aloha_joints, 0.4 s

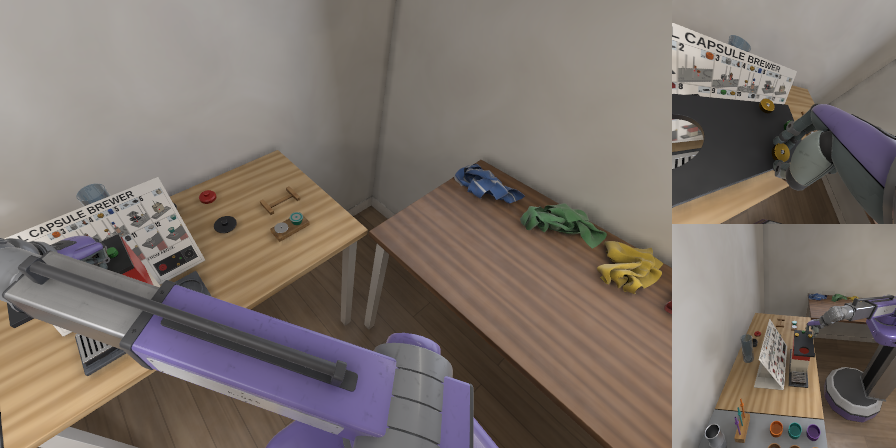R joints -41 98 158 -36 -90 77, 624 358 303, 0 0 -100, 78 -63 0, 19, tips 10 31 121, 26 63 123, 6 67 123, -8 28 64, -17 31 57. Torso joints 717. Base. Camera 22 130 894, 55 -36 -75, -55 -84 0
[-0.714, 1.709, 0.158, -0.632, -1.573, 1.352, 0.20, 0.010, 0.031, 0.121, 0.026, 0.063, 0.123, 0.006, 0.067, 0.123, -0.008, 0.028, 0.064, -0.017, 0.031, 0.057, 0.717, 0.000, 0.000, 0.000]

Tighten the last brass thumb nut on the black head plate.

[-0.713, 1.714, 0.158, -0.631, -1.579, 1.351, 0.32, 0.010, 0.024, 0.121, 0.026, 0.071, 0.123, 0.006, 0.072, 0.123, -0.008, 0.028, 0.066, -0.017, 0.031, 0.059, 0.717, 0.000, 0.000, 0.000]
